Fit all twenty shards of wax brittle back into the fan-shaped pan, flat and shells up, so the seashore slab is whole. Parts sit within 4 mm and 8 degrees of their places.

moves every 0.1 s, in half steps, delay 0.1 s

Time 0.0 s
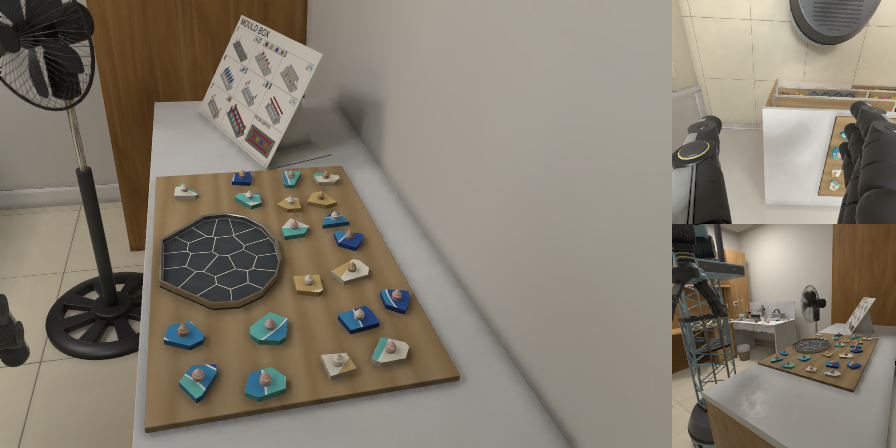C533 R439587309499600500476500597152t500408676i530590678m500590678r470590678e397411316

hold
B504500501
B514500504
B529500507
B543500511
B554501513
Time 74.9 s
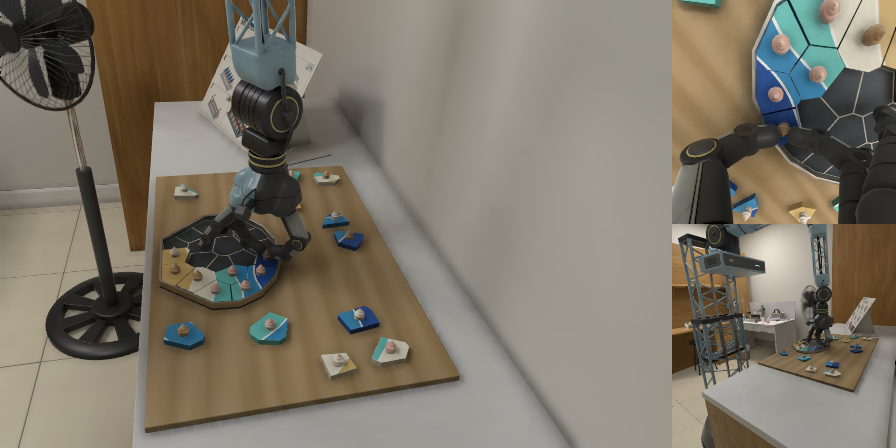C533 R480647450499600500407499536009t500482658i530611667m500515661r470610667e466464436

hold
Rt500498500m500502500
Rt500498500i500502499m500503500r500502499
Rt500499500i500507495r500508495
Ri500510493r500509493
Rt500499500i500510493r500509493
Rt500498499i500507495m500502499r500507494
R500496500t500498500i500503497
R500488500t500498500r500503498
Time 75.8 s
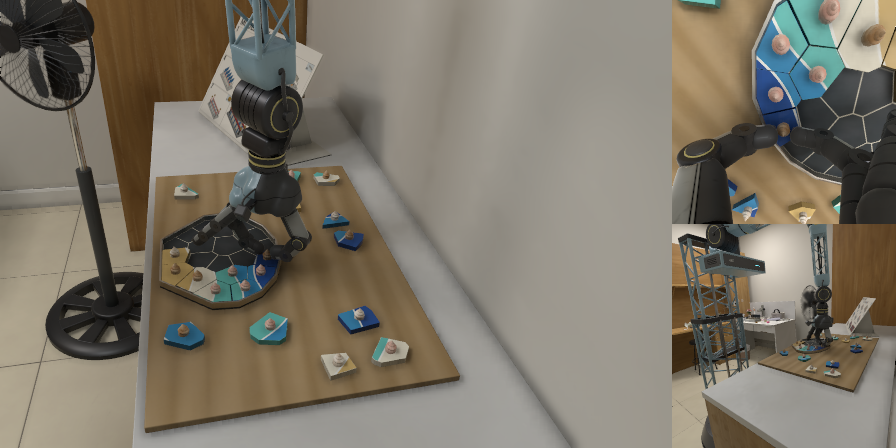C533 R480647450499600500407499536014t500481658i530623659m500518661r470621659e466464436

R500478500
R504470501i500501499
R514468507i500501499
R532474518500502500500
R551482529500504500500
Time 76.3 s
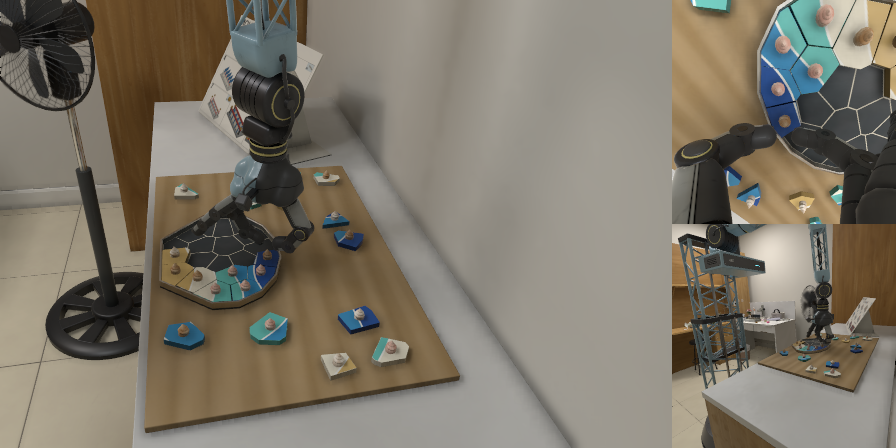C533 R481641451499600500407499536017t500479658i530624657m500519660r470625657e465459435

R576490542500506500500e507514494
R592498551500506500500
R599500557500506500500
R599502556500506500500
R590502549502506498500
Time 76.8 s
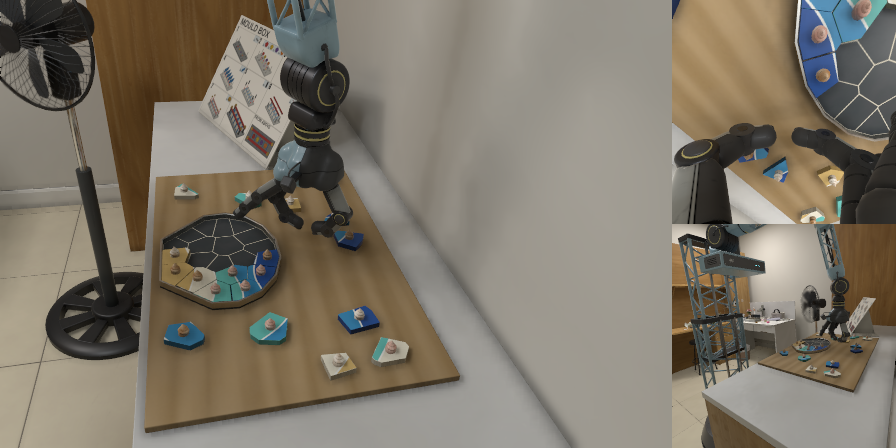C533 R500639462498600500409498541017t500479658i530625657m500519660r470625657e467463433

R573506540502506498500
R553508530
R533508520500502498500
R516504509
hold
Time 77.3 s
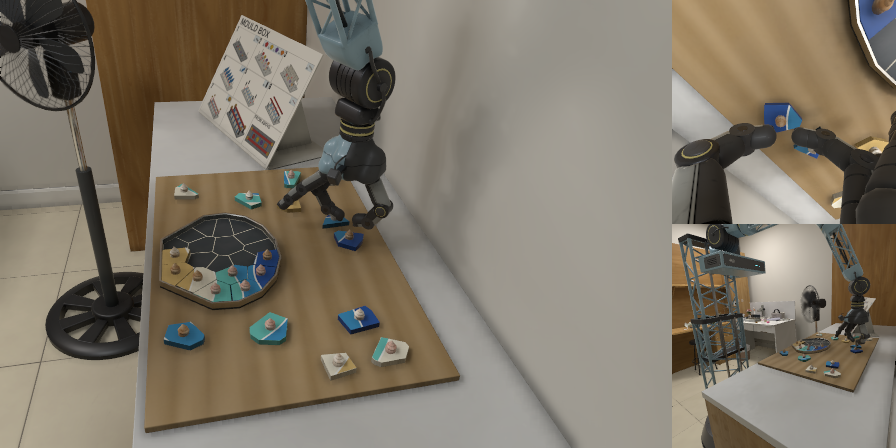C533 R517640471499600500410499544017t500479658i530625657m500519660r470624657e470473432

hold
hold
R500510498
R498520498
R498528498
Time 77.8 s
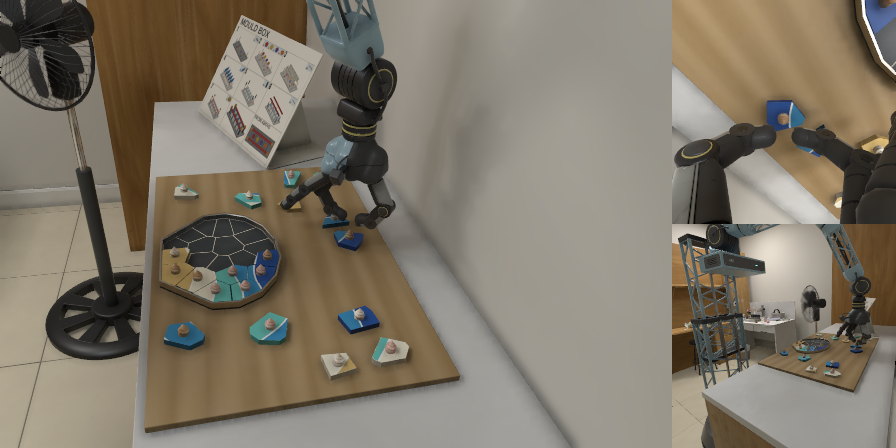C533 R517641472499600500410499544017t500479658i530625657m500519660r470624657e470474433

R500528500t500502500m500499500
R500526500t500505500m500495500
R500518500
R500510500t500504500m500495500
Rt500504500m500495500
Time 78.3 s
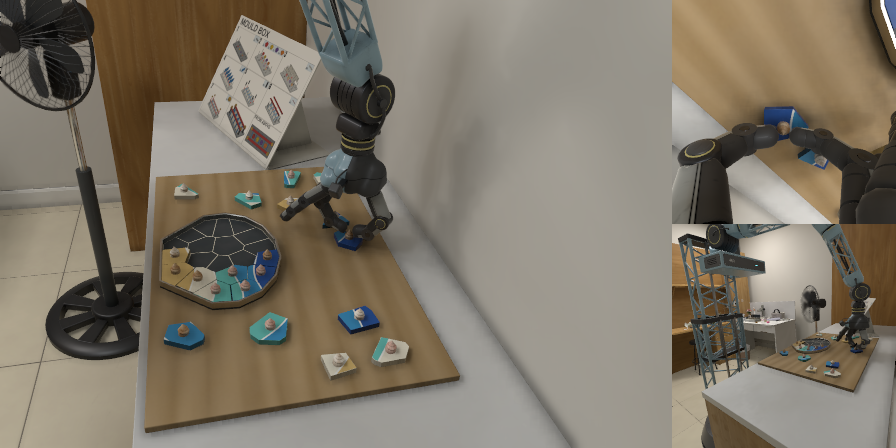C533 R517647472499600500410499544010t500482658i530625657m500516660r470624657e470480433

Rt500499500m500499500
Rt500500499i500497503m500497498r500498501
R500502500500500502500i500494505r500496504
Rt500502498i500493506m500496498r500495504
R500500498i500492506m500497499r500492506
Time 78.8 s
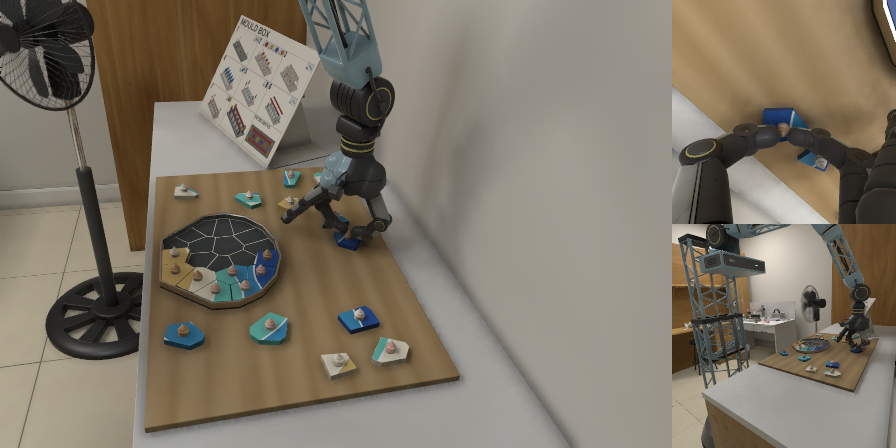C533 R517648472499600500410499544008t500483658i530621660m500514660r470622659e470481433

Ri500493505
Rt500502499i500493505r500493505
R500496500
R500492500
R500482500r500498502
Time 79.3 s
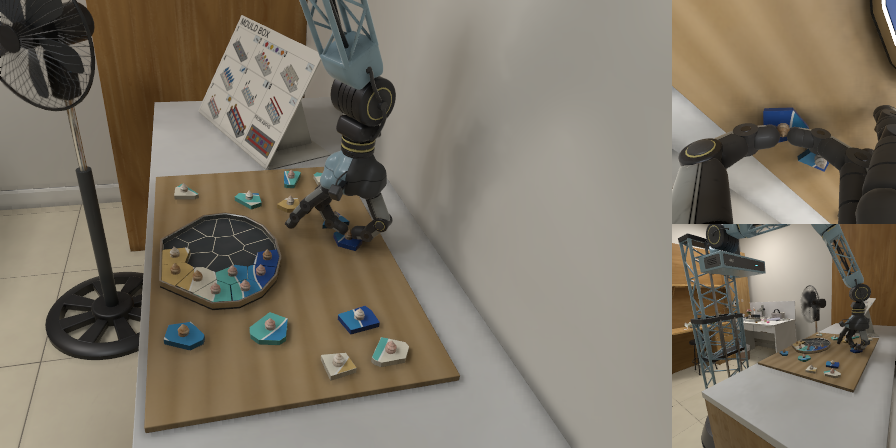C533 R517648471499600500410499544008t500483658i530611667m500514660r470613666e471481433

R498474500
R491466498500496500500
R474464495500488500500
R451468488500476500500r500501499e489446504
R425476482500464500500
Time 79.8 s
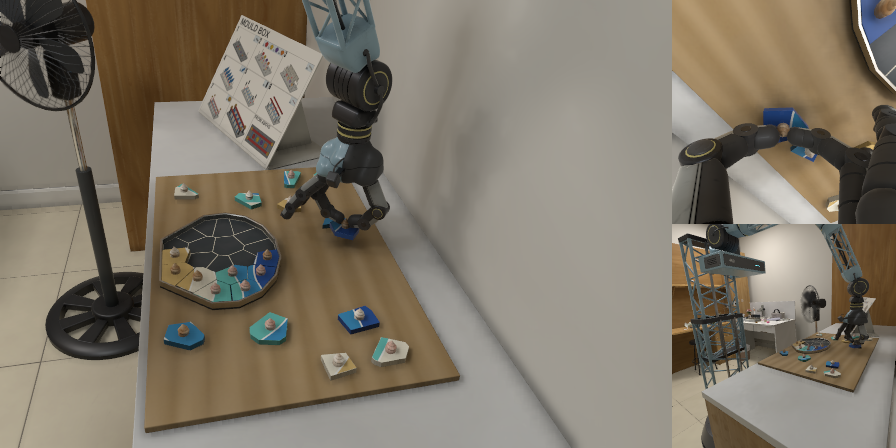C533 R514640471499600500408499539008t500483658i530611667m500514660r470611668e470473432

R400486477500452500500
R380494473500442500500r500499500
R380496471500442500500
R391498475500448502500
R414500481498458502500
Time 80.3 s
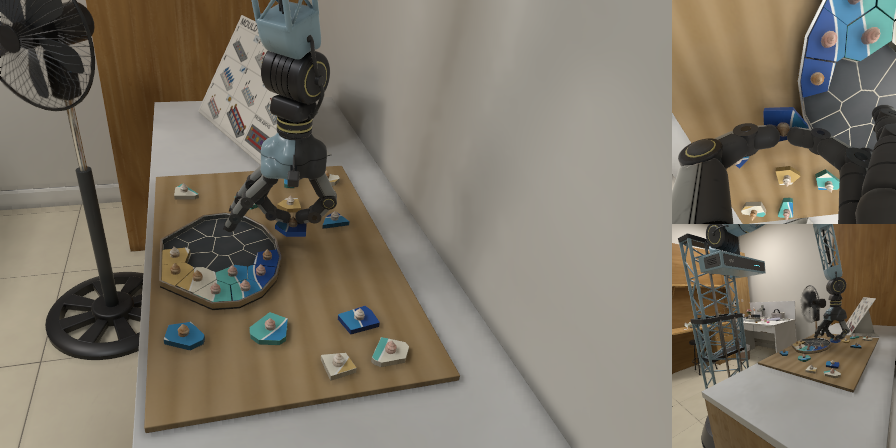C533 R487638464500600501400500495008t500483658i530611667m500514660r470610668e465460435

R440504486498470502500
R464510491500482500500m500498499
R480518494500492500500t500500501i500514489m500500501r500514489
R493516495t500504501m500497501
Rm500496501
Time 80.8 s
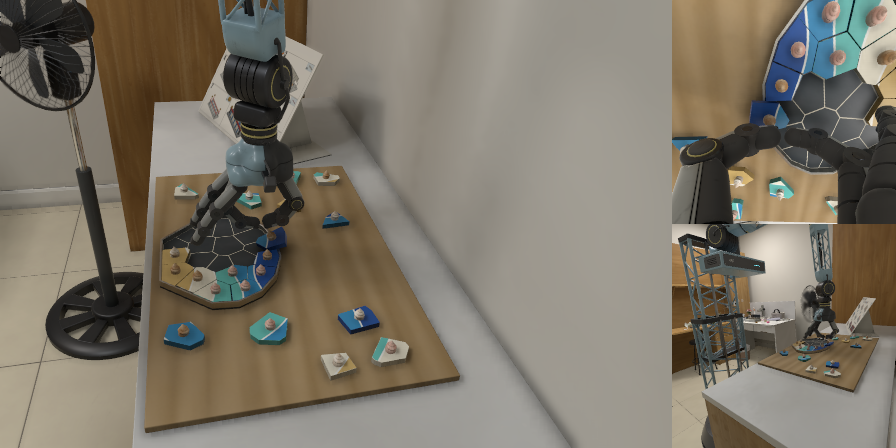C533 R476640461499600500403499476003t500484657i530617663m500511659r470617663e462458440

Rt500505500
Rt500505500r500502499
R500500500500504500500t500499500m500500499
R502498500500514502500t500496499m500503499
R502494500501528504500t500492500m500508500
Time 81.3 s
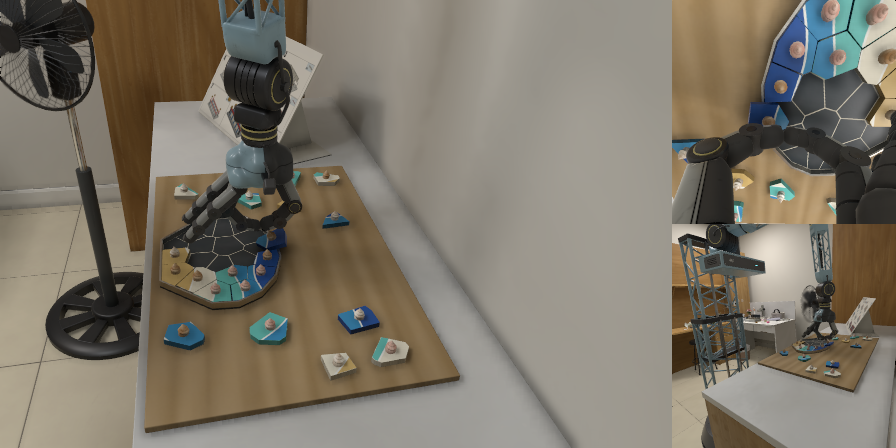C533 R476641461499600500403499478000t500488658i530624657m500509660r470626656e462459440

R504492499501548506500t500492500m500510500
R504494497504566507500
R504496497506582509500
R504496497508590509500
R504498497508594509500
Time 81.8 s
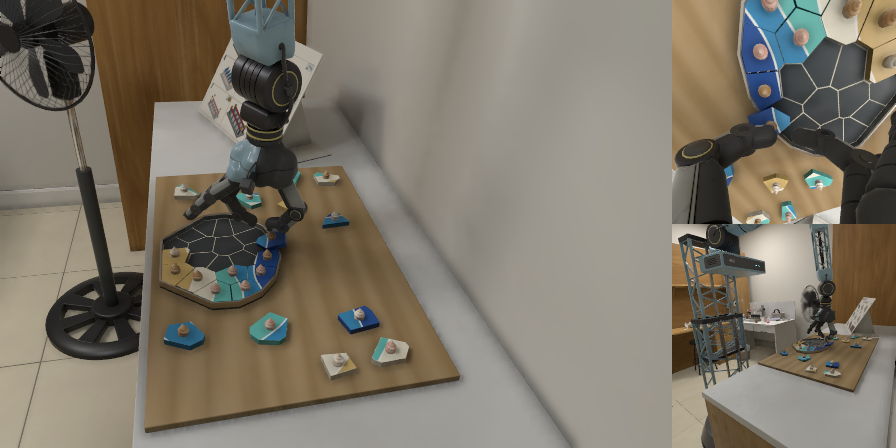C533 R476639461494600505405493531016t500480658i530625657m500519660r470625657e465459434

R504500497510594508500
R504500499511594506500
R504498497513594504500
R501498496515594501500
R500500498514594497500e521508455
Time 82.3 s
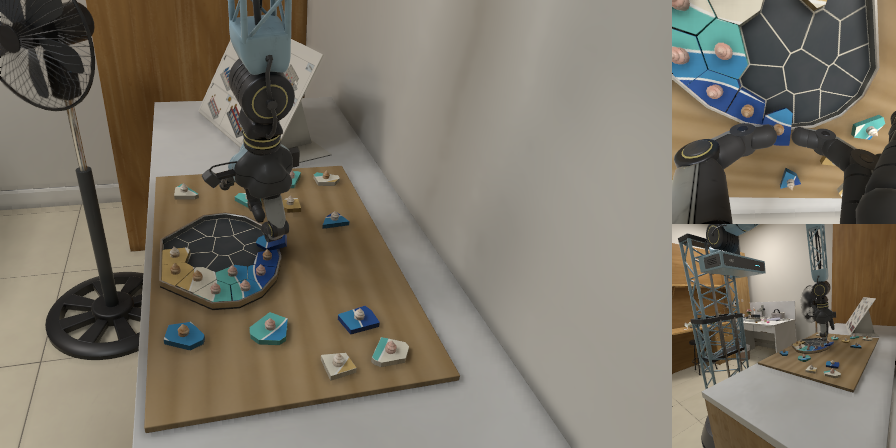C533 R477639461499598518460483590017t500479658i530625657m500519660r470625657e470459425

R500500498511592496500
R498500498511592496500
R498500500511592494500
R500500498509590492500e514526479
R498498500506580491500
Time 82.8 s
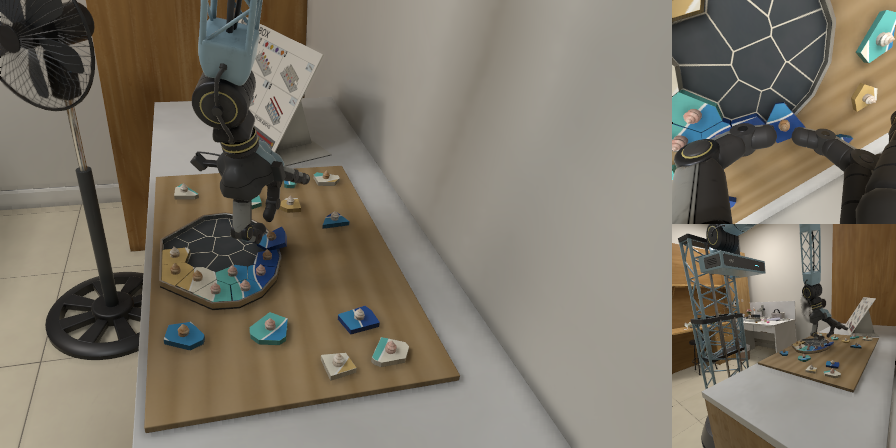C533 R477639461519596520539474588017t500479658i530625657m500519660r470625657e475462416

R498494502504566491500
R498492502503544493500
R500492502501526496500
R500496500500512498500
hold
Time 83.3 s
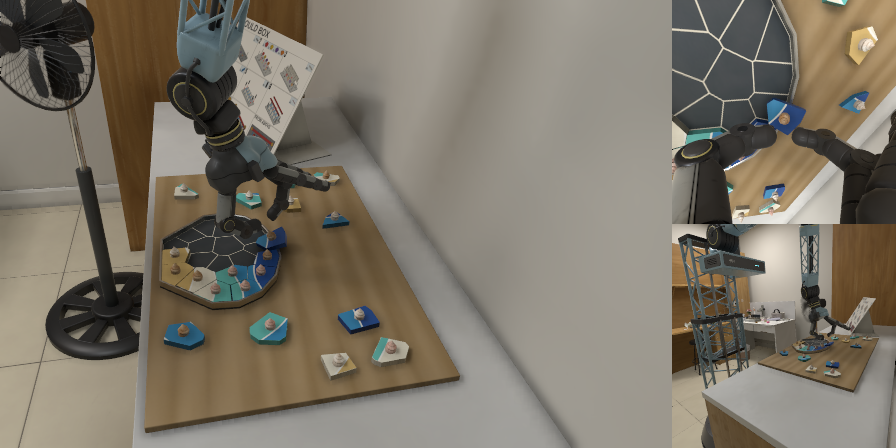C533 R478638462531594511572469562017t500479658i530625657m500519660r470625657e475465416

hold
hold
R506510501502498500500
R511520502
R513530504
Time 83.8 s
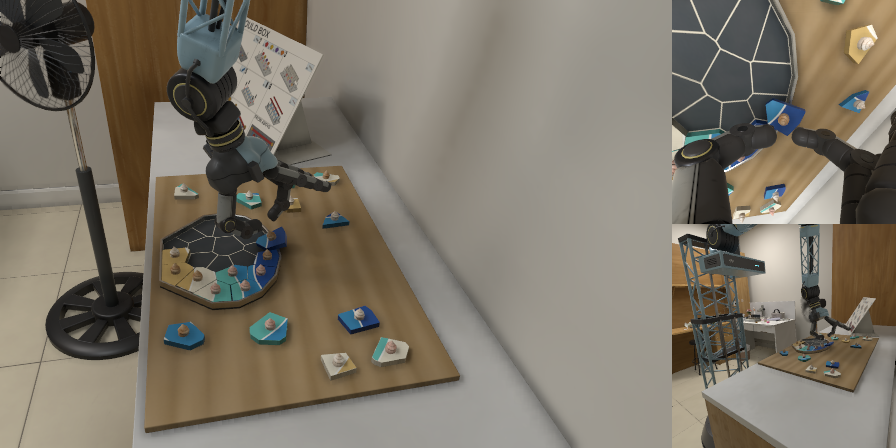C533 R478639462532594512572468562017t500479658i530625657m500519660r470625657e475466416

R513530504502500500500t500503500m500498500
R509526504t500507500m500495500e511532485
R506518501t500506500e507524493
R504510499m500495500
Rt500499500m500499500
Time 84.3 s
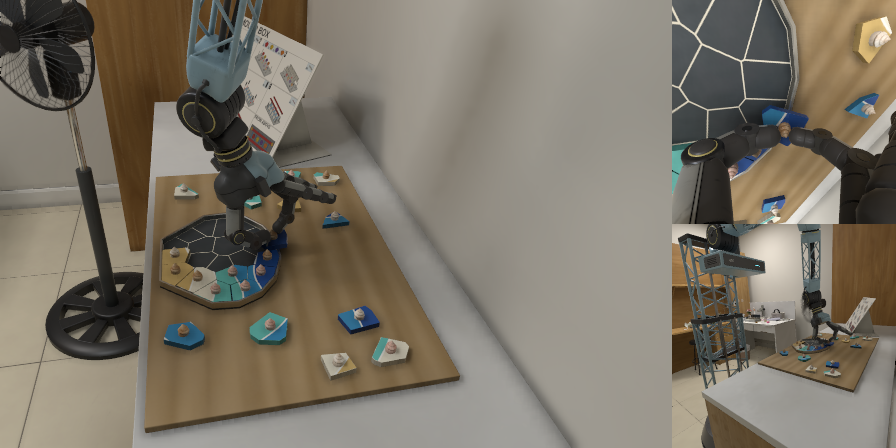C533 R481645463532594512572468562008t500484658i530625657m500516660r470625657e477473415

Rt500500499i500497503m500497499r500498502
Ri500495505m500497498r500495504
R500502500t500502499i500493506r500494505
Ri500493506m500497499r500495504
R500500500i500496503r500494505
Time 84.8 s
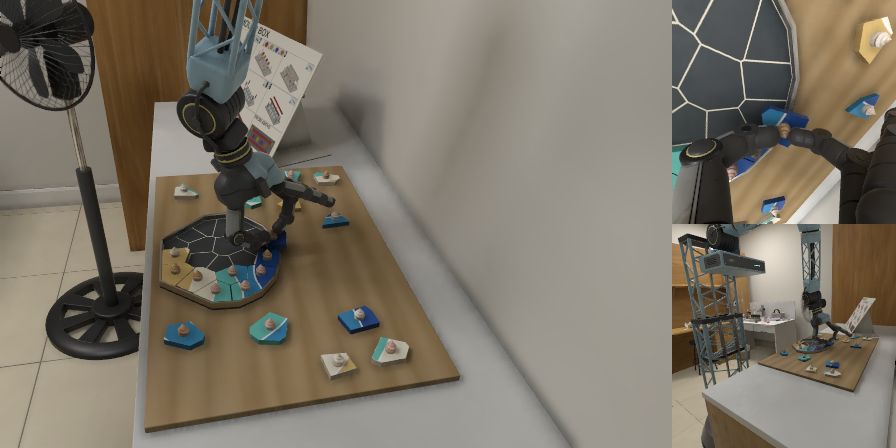C533 R481645463532594512572468562008t500483658i530619662m500515660r470620661e477473415

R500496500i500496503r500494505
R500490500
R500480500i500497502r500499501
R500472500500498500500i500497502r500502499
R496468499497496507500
